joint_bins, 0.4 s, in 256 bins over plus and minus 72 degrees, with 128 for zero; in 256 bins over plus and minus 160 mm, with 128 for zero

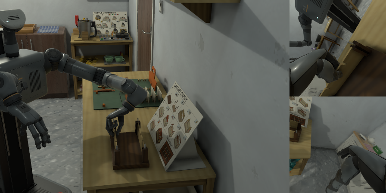R joints 25 65 5 124 62 -98 35, 535 -336 273, 0 0 -100, 100 0 0, 96, tips 17 -13 122, 29 106 123, 6 107 125, -18 107 121. L joints 57 39 -39 76 108 -98 -111, 587 94 91, 17 -33 -93, 85 52 -4, 1, tips 17 -37 123, 24 -55 124, 6 -53 125, -14 -43 56. Torso joints 541. Base. Camera 1363 -1011 879, -45 80 -40, 87 49 2

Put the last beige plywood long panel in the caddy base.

128 128 128 128 128 128 128 255 128 128 128 128 128 128 128 128 128 128 128 128 129 129 125 127 129 130 127 0 127 139 132 128 124 130 128 123 131 128 128 128 128 128 128 128
